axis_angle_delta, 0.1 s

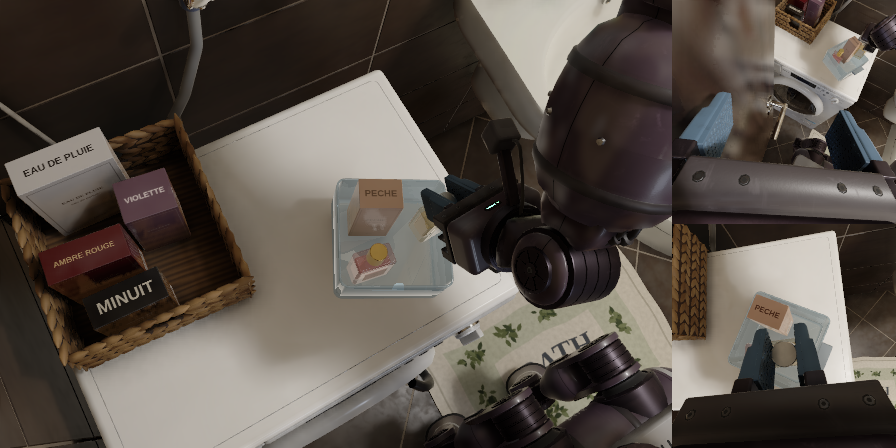R 255 -558 1056, 3 -70 -71, -100 -4 0, 23. L 369 -34 1335, 37 -75 -55, -92 -40 -7, 94. Camera 527 -451 1643, -24 -22 -94, -87 49 11

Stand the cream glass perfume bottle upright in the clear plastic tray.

right position: 0.1 0.0 -2.0; rotation: -0.50 -0.77 0.41 0.1; gripper: 0.0
left position: 0.0 0.0 0.0
